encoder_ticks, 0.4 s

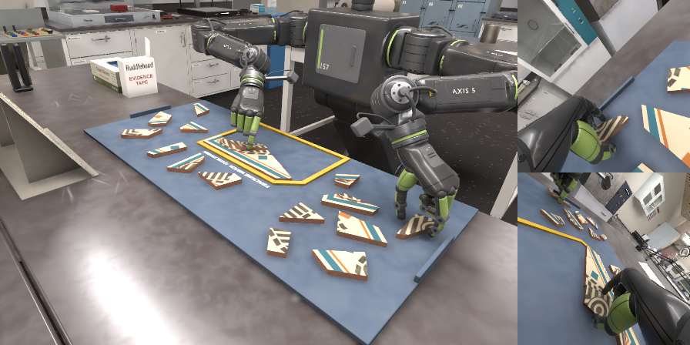R joints 87 30 -94 117 44 -54 52, 453 38 31, 21 9 -97, 64 74 20, 25, tips 15 19 124, 15 73 125, 6 45 62, -10 42 56, -22 42 51. L joints 91 74 -95 112 56 -106 119, 414 466 26, 0 2 -100, -8 -100 -2, 28, tips 15 -17 124, 15 -77 125, 6 -44 74, -10 -40 66, -22 -40 59. Torso joints 403. Base. Camera 951 663 399, -56 -66 -49, -77 63 2
3035,2387,974,3384,2546,1428,2645,25,15,19,124,15,73,125,6,45,62,-10,42,56,-22,42,51,3081,2894,967,3319,2681,838,3405,28,15,-17,124,15,-77,125,6,-44,74,-10,-40,66,-22,-40,59,403,0,0,2048

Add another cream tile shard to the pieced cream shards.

3034,2388,975,3385,2541,1428,2646,10,14,25,123,16,68,124,6,45,62,-10,43,55,-21,41,52,3081,2894,967,3319,2681,839,3405,14,15,-30,124,15,-65,125,6,-43,74,-10,-40,66,-21,-39,59,403,0,0,2048
